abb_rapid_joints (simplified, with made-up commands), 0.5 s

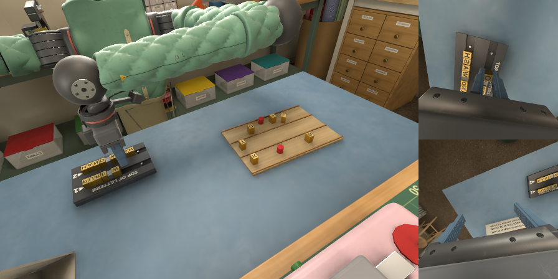R joints 114 67 -83 111 -70 112 -131, 632 -410 273, 0 0 -100, 0 100 0, 110. L joints 101 24 -92 107 100 -90 0, 680 -60 66, -1 1 -100, 99 13 -1, 17. Torso joints 454. Camera 1120 36 442, -72 22 -66, 36 93 -8
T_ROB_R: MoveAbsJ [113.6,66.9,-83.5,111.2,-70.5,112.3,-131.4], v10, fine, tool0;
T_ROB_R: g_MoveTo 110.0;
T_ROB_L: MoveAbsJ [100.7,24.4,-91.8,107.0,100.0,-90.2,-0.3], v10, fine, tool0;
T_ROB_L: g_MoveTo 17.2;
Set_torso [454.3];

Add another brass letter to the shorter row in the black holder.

T_ROB_L: MoveAbsJ [100.5,23.6,-91.7,106.5,99.9,-90.2,-0.7], v20, fine, tool0;
T_ROB_L: g_MoveTo 10.3;
